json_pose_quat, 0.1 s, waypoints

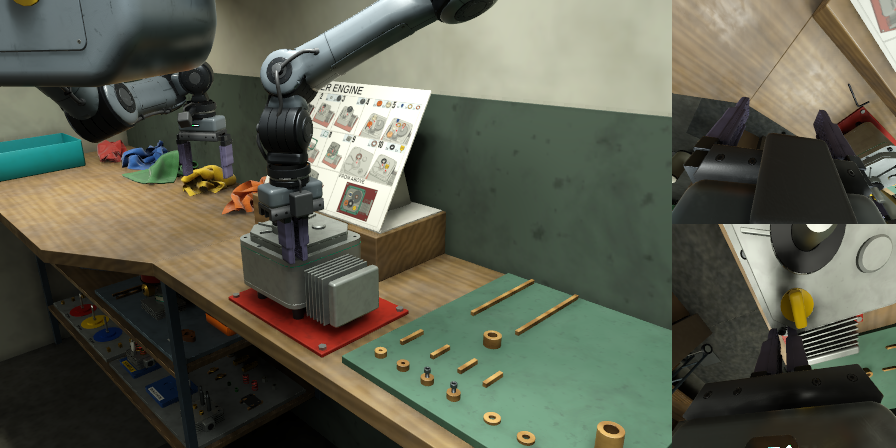R 302 -112 145, 0 0 -100, 79 -61 0, 13. L 590 229 192, 0 0 -100, 0 -100 0, 94. Base. Camera -513 -499 521, 88 34 -34, 34 -94 -4
{"right": {"position": [0.302, -0.112, 0.145], "rotation": [0.002, 0.898, 0.439, 0.001], "gripper": 0.013}, "left": {"position": [0.590, 0.229, 0.192], "rotation": [0.000, 1.000, 0.000, 0.000], "gripper": 0.094}, "base": [0.000, 0.000, 0.000]}

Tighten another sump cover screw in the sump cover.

{"right": {"position": [0.298, -0.106, 0.145], "rotation": [-0.002, 0.996, 0.084, -0.001], "gripper": 0.007}, "left": {"position": [0.590, 0.229, 0.193]}}
